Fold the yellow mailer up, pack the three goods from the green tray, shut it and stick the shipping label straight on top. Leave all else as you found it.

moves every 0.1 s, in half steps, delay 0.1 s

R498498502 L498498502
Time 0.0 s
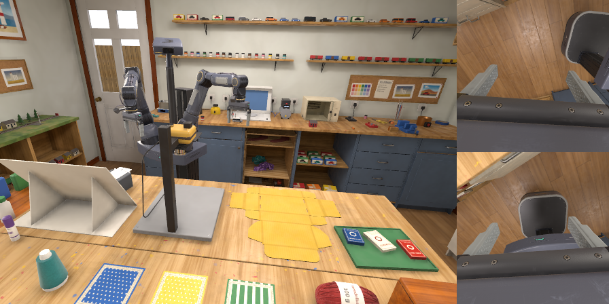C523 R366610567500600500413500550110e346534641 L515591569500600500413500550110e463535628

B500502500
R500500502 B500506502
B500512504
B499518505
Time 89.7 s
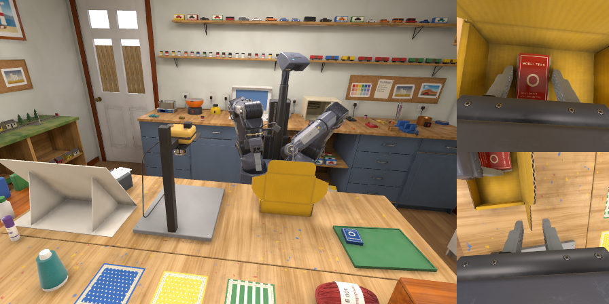C523 R532605456516596478490479403030e514561546 L569646465494581442401500510062e635561533

L508422521500500500510
L543450512
L582478505
L602494501
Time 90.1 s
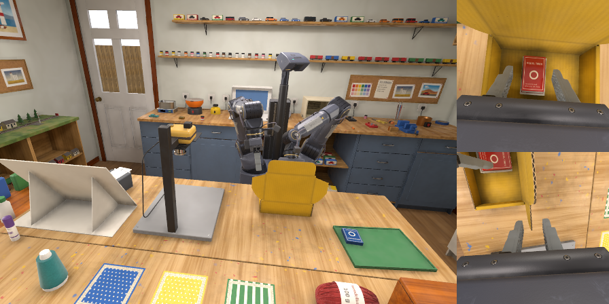C523 R532605456516596478490479403030e514561546 L575632468494581441401500510062e643556542

L606496501502500500500
L602496503508502499500
L602496501512502497500
L599496490512502497500
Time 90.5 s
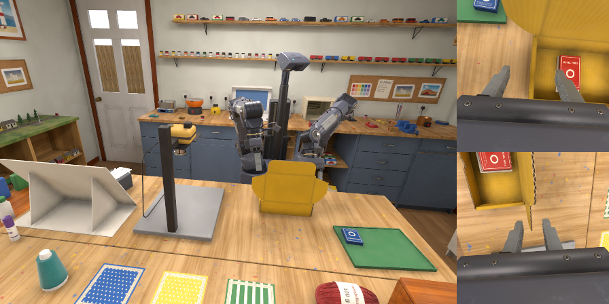C523 R532605456516596478490479403030e514561546 L597632468494583444401500511072e655554553

L598496476512502499500
L584498453512502499500
L568500431512504497500e518526451
L551502416512504497500e512538427
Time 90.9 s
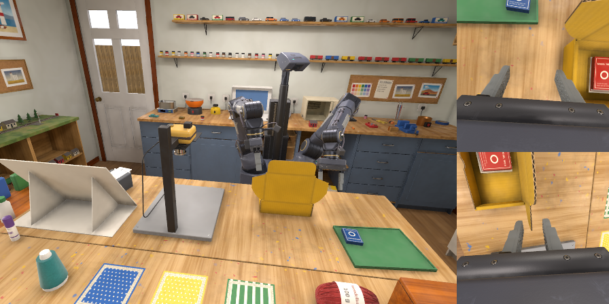C523 R532605457516596478490479403030e514561546 L617631461494588452401500513072e660557550

L538502411512502497500
L518504403512502497500
L500504402512502499500
L488506401510504499500
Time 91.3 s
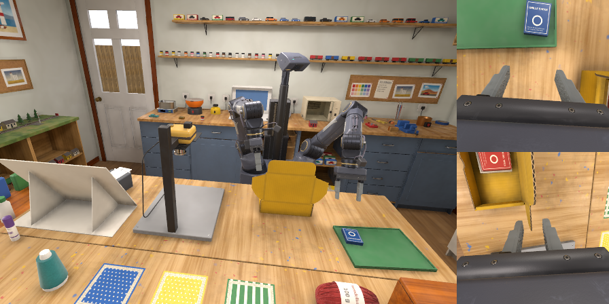C523 R532605456515596478490479403030e514561546 L623632441494592462401500515072e658568531

L482508404510504497500
L481524414508502497500
L484536430504500498500
L491526461
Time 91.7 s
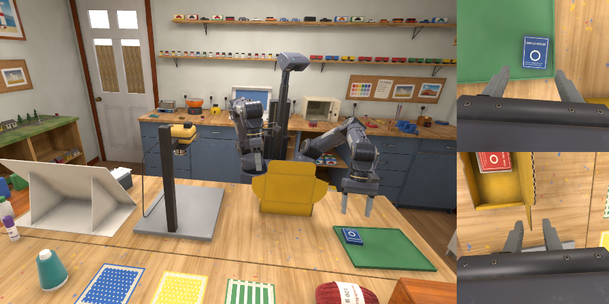C523 R532605456515596478490479403030e514561546 L620637421494595470402500517072e646584512

L497508490500500500500
hold
hold
L495534494498500500503
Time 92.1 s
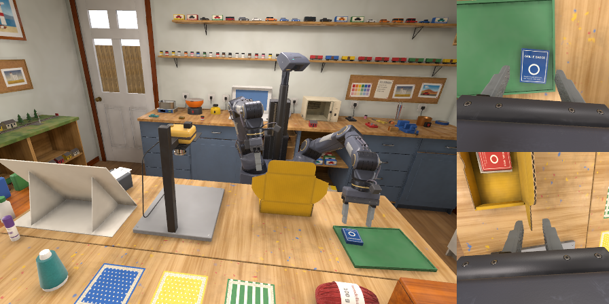C523 R532605457516596478490479403030e514561547 L619639418494595470402499518072e645586511

L491566487496500498500
L493568491
L496540498
L500520502
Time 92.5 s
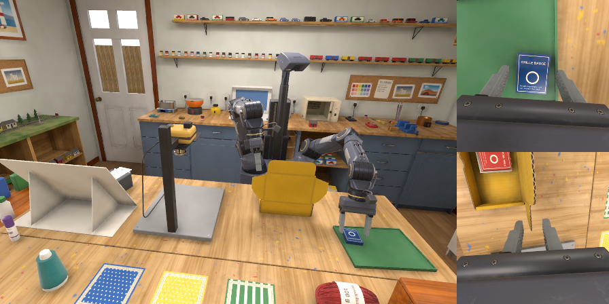C523 R532605456516596478490480403030e514561546 L618650416495595469402501518075e645589508

hold
hold
L500498504500500500460
L500498504500500500460
L500498502500500500460
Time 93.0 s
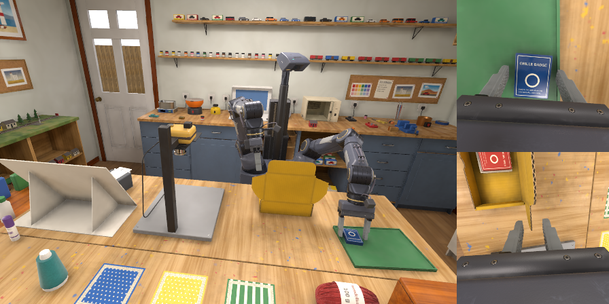C523 R532605456516596478490479403030e514561546 L618652416495595469402501518074e645589509

hold
L500498502500500500460
L500498502500500500490
L500492504500500500490
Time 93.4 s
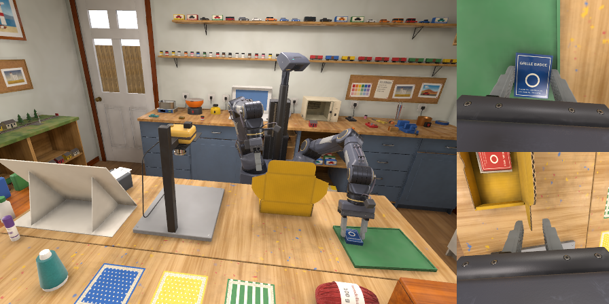C523 R532605456516596478490479403030e514561546 L618652416495595469402501517055e645590508

L501456510500500500490
L502420520e507474517
L508412543
L515430563500498500500
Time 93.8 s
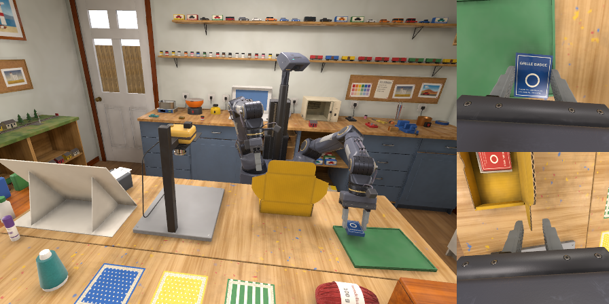C523 R532605456516596478490479403030e514561547 L619639420495595469402501517055e648583513

L519452582500496500500
L520472596502496500500
L516484602502496502500
L507488603
